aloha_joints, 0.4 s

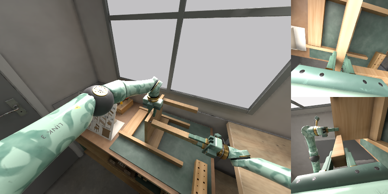R joints 33 65 -71 95 -2 53 -73, 413 -211 262, 40 92 1, 12 -5 -99, 32. L joints 93 -10 -117 37 -93 89 -7, 561 -11 275, -1 1 -100, -41 -91 0, 20. Torso joints 451. Base. Head 3 36. Camera 121 5 733, 80 5 -59, 6 -100 0
[1.627, -0.175, -2.047, 0.645, -1.632, 1.552, -0.114, 0.18, 0.574, 1.137, -1.244, 1.658, -0.032, 0.917, -1.272, 0.29, 0.451, 0.000, 0.000, 0.000, 0.059, 0.635]

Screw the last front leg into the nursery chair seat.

[1.626, -0.173, -2.045, 0.645, -1.630, 1.551, -0.119, 0.00, 0.577, 1.115, -1.242, 1.653, -0.029, 0.903, -1.269, 0.00, 0.451, 0.000, 0.000, 0.000, 0.059, 0.635]
